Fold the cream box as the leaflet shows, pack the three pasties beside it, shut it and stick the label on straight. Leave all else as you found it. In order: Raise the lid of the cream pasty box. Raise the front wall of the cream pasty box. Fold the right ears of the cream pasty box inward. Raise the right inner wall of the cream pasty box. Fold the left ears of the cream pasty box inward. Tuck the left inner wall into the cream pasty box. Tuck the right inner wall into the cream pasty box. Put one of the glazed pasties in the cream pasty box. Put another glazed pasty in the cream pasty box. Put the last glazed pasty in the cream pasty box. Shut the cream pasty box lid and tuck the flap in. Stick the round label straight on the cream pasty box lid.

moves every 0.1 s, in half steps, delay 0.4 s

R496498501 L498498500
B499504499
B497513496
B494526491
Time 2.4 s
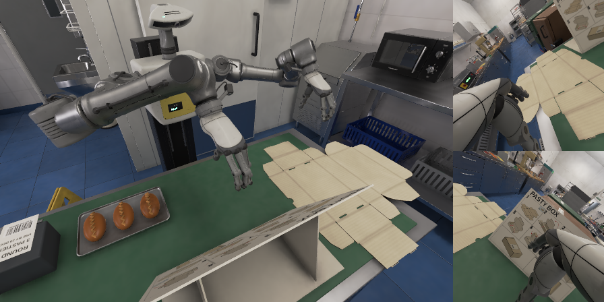C538 R499592347500600500558500419104t509490633i525612635m507613635r489613631e400561358 L583600436500600500442500581104t509510633i525388635m507387635r489387631e581597531

R504496507 B492539487
B490550484
B488558482
L501500504 B487563480
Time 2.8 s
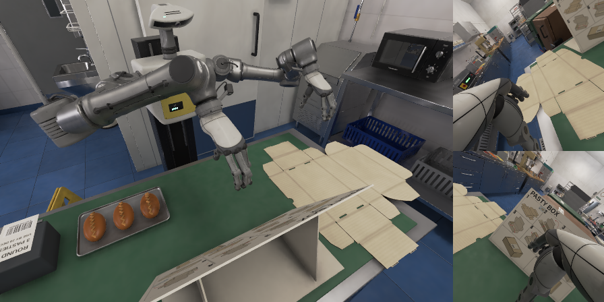C538 R499592348500600500558500418104t509490633i525612635m507613635r489613631e400561359 L584600437500600501443500582104t509510633i525388635m507387635r489387631e582597532

B487565479
B487565479
B487561480
B489554483
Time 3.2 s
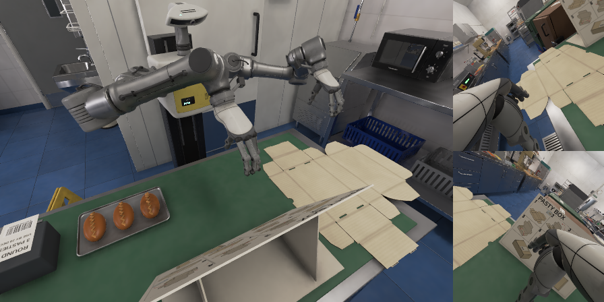C538 R508592361500600500554500416104t509490633i525612635m507613635r489613631e407561375 L596600446500600500446500584104t509510633i525388635m507387635r489387631e597597540

B491544486
B493532490
B496518494
hold
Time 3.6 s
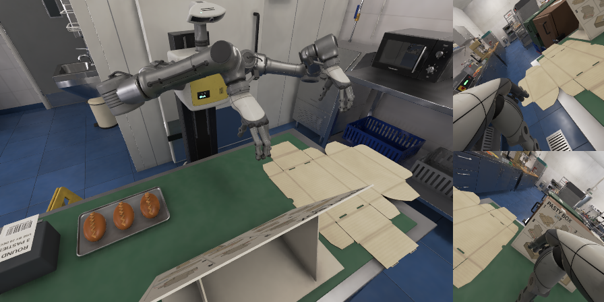C538 R517592376499600500549500413104t509490633i525612635m507613635r489613631e418561395 L611600455500600500452500587104t509510633i525388635m507387635r489387631e617597549

hold
hold
hold
hold
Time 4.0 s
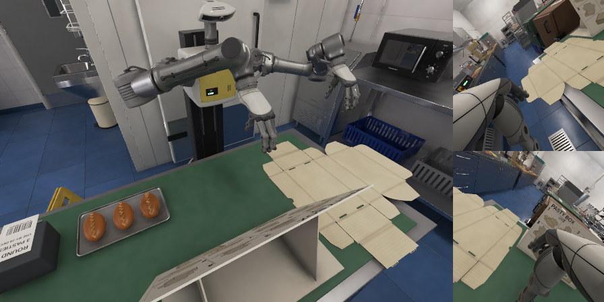C538 R522592382499600500546500411104t509490633i525612635m507613635r489613631e424561406 L617600459500600500454500589104t509510633i525388635m506387635r489387631e628597553

R499496502 L499496502
R496492499e502496500 L496490499e499494494
R496482499e502486500 L496480499e499484494
R496472501e502474500 L496470501e499474496
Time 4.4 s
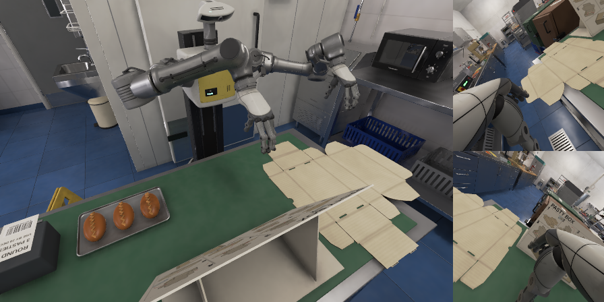C538 R522592382500600500547500412104t509490633i525612635m507613635r489613631e424561406 L617600459500600500454500589104t509510633i525388635m507387635r489387631e628597553

R497462503e504466499 L497462503e499466496
R497454503e504458499 L499454502e499458496
R499446502e504452499 L499446502e501450496
R498440500e504448501 L496438501e502448491
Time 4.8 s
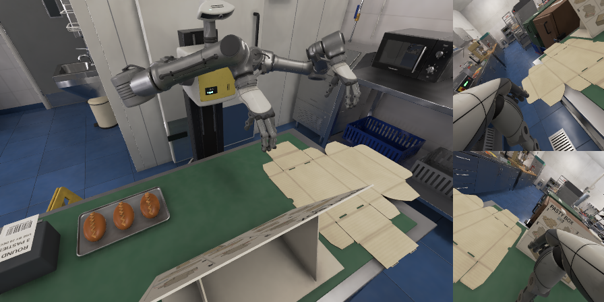C538 R522590381500600500547500411104t509490633i525612635m507613635r489613631e425559406 L617598459500600500454500589104t509510633i525388635m507387635r489387631e628595553

R496444501e504454501 L496442501e500452492
R496450501e504456499 L498448500e500454494
R498452500e504458499 L498454500e499456496
R498452500e504456499 L499452502e499456496
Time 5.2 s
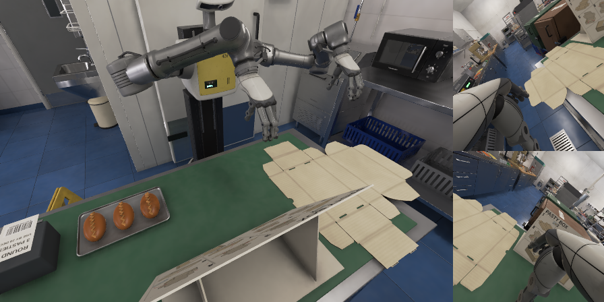C538 R522580382500600500547500412104t509490633i525612635m507613635r489613631e424551406 L617588459500600500454500589104t509510633i525388635m507387635r489387631e628587553

R496452501e504456499 L499452502e499456496
R497448503e504454499 L496448501e501452496
R497450503e504456499 L496450501e501454496
R496456501e504458499 L497454503e499458496
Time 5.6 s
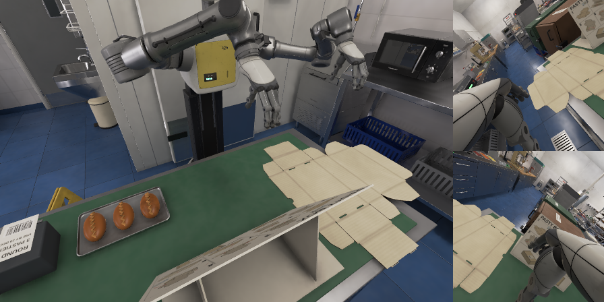C538 R522570381500600500547500412104t509490633i525612635m507613635r489613631e425540406 L617578459500600500454500589104t509510633i525388635m507387635r489387631e628576553

R496454501e504456499 L499452502e499456494
R498450500e504454499 L498448500e500454494
R499452502e504456499 L496452501e500456494
R496454501e504460499 L496456501e499458496
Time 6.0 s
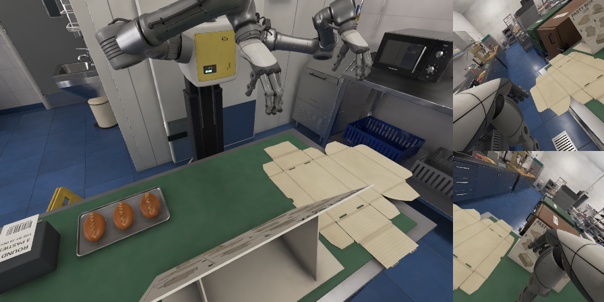C538 R522560382500600500547500412104t509490633i525612635m507613635r489613631e425531406 L617568459500600500454500589104t509510633i525388635m507387635r489387631e628567553

R496454501e504458499 L498454500e499458496
R496452501e504456499 L499450502e499454496
R497452503e504454499 L497450503e499454496
R497450503e504454499 L497448503e500452494
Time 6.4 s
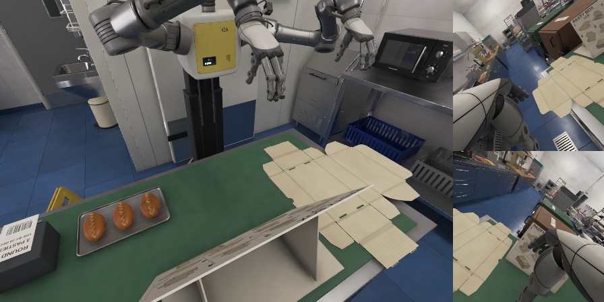C538 R522551382500600500547500411104t509490633i525612635m507613635r489613631e425521406 L617559459500600500454500589104t509510633i525388635m507387635r489387631e628557553

R499452502e504456499 L496452501e500456494
R498454500e504458499 L496454501e500458494
R498454500e504458499 L498454500e499458494
R496458501e504460499 L498458500e499460496
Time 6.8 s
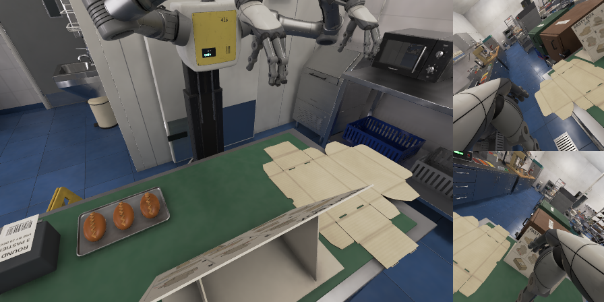C538 R522541382500600500547500411104t509490633i525612635m507613635r489613631e424512406 L617549459500600500454500589104t509510633i525388635m507387635r489387631e628548553

R496466501e501464498 L497464503e498464499
R496476501e502476500 L497476503e498476499
R497486503 L496484501e500490498
L496494501
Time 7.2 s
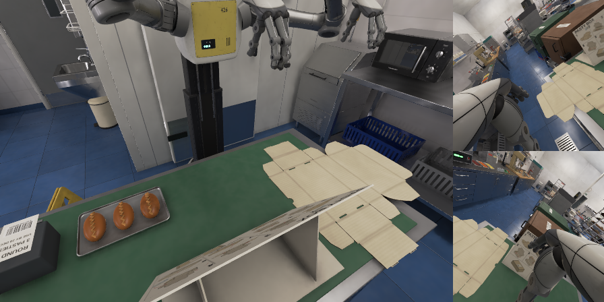C538 R522532381500600500547500411104t509490633i525612635m507613635r489613631e425502406 L617540459500600500454500589104t509510633i525388635m507387635r489387631e628538553

hold
hold
hold
hold
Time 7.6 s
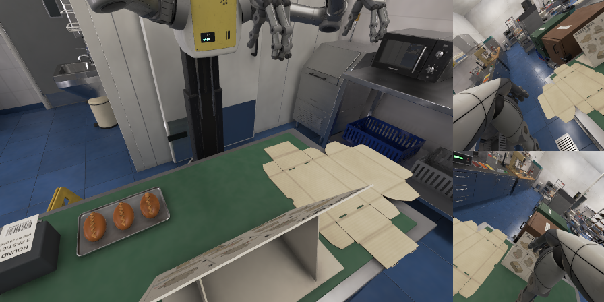C538 R522528382500600500547500411104t509490633i525612635m507613635r489613631e424497406 L617536459500600500454500589104t509510633i525388635m507387635r489387631e628533554

Rm500499500
Ri497500500m499484499r500491501
Ri494500500m498457486r499460495
Ri493500499m499442461r500434467
Ri495500499m501455450r500445446
Rm502479462r502474452
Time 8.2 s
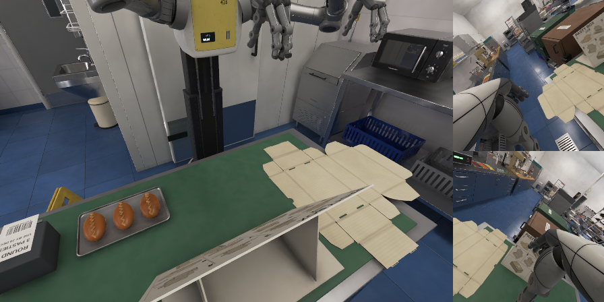C538 R522528382500600500547500411104t509490633i525612635m507613635r489613631e424496406 L617536459500600500454500589104t509510633i525388635m507387635r489387631e628533553

Rm501495483r501497474
Rm501499495r501500491
Rm500500498r500500495
hold
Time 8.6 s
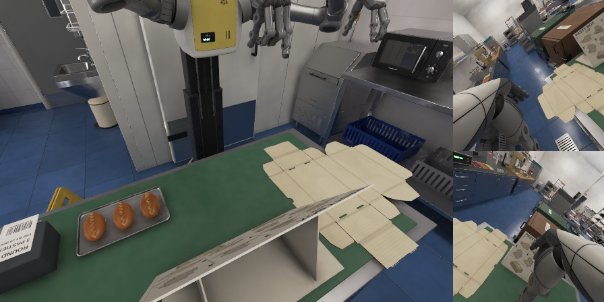C538 R522528382500600500547500411076t509490633i518612634m505552598r488547600e424496406 L617536459500600500454500589104t509510633i525388635m507387635r489387631e628533553

R501502506503500497500
R513508517512500489500
R528518536521502478500e503518497
R543524555533504469500e497526497
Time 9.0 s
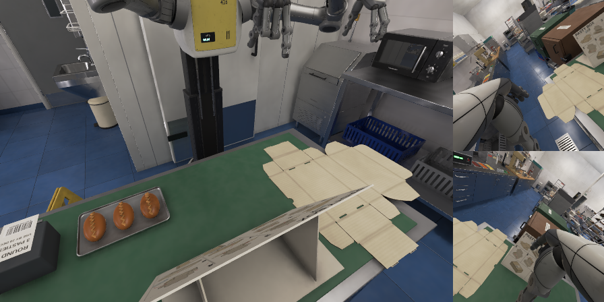C538 R522528382500600500547500411074t509490633i517612634m507547581r489543573e424496406 L617536459500600500454500589104t509510633i525388635m507387635r489387631e628533553

R556526572547506459500e499534496
R564520589563510449500e497550495
R569506600580518442500e495556495
R569486600598526438500e489564497
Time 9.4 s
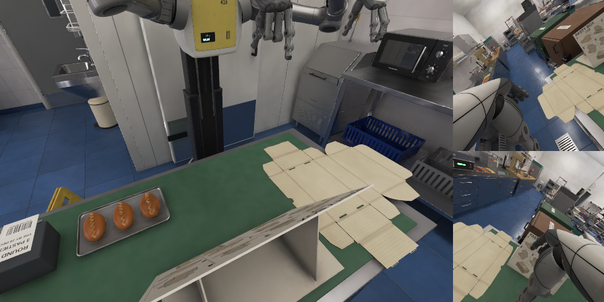C538 R525530385507599508546503411074t509490633i517612634m507547580r489543571e424499406 L617536459500600500454500589104t509510633i525388635m507387635r489387631e628533553

R564464589617536439500e489574497
R555442562634544441500e488584501
R545428522649552445500e483586504
R533432475661558453500e485586508
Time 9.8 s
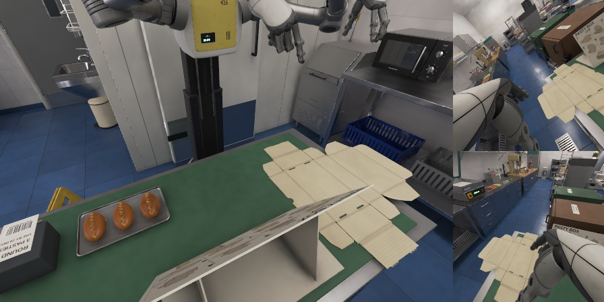C538 R540533404539581544544525414074t509490633i517612634m507547580r489543571e423506405 L617536459500600500454500589104t509510633i525388635m507387635r489387631e628533553

R523464436670560463500e488592511
R522508416675558476500e501586512
R529570418677554490500e516578513
R537628437672550503500
